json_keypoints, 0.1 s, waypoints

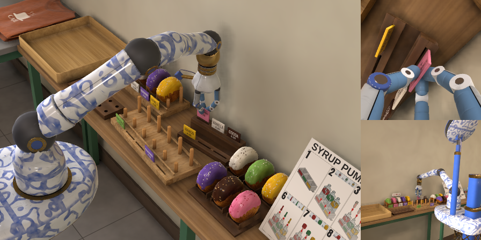R 644 13 95, 0 1 -100, 98 17 0, 2, tips 0 -10 148, 6 6 147, -7 6 146. Base. Camera -320 -1092 1170, 49 62 -61, 80 -60 3
{"arm": {"points": [643.6, 12.0, 215.0, 632.8, 11.1, 95.0, 655.0, 15.0, 95.0], "thumb": [0.0, -9.8, 147.5], "index": [6.1, 6.0, 146.6], "middle": [-7.2, 5.9, 146.0]}, "base": [0.0, 0.0, 0.000]}

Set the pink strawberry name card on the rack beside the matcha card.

{"arm": {"points": [617.8, 23.6, 260.5, 608.5, 22.2, 140.5, 628.2, 25.4, 140.6], "thumb": [0.0, -2.4, 144.2], "index": [0.4, 0.5, 142.9], "middle": [-1.7, 0.6, 142.3]}, "base": [0.6, -0.4, 0.000]}
